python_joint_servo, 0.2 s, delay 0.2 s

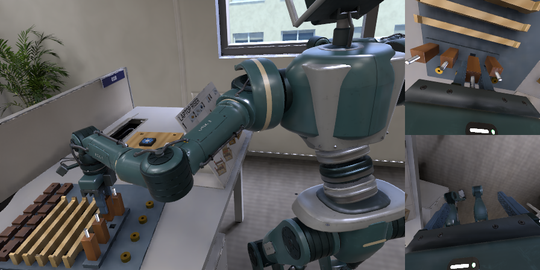R joints 90 43 -80 129 -83 98 -93, 327 -133 209, 0 0 -100, 0 -100 0, 110. L joints 105 134 -104 100 79 -89 37, 98 644 97, 0 0 -100, 94 -35 0, 25. Torso joints 345. Base. Camera -609 477 605, 89 -16 -43, -22 -97 -9
right.servo_j([1.574, 0.758, -1.394, 2.260, -1.455, 1.707, -1.631])
right.gripper.move(0.110)
left.servo_j([1.831, 2.338, -1.807, 1.744, 1.387, -1.556, 0.641])
left.gripper.move(0.025)
torso.move(0.345)
base.move(0.000, 0.000, 0.000)

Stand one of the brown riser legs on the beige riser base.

right.servo_j([1.573, 0.758, -1.394, 2.259, -1.455, 1.707, -1.632])
left.servo_j([1.700, 2.297, -1.523, 1.772, 1.517, -1.732, 0.681])
left.gripper.move(0.015)
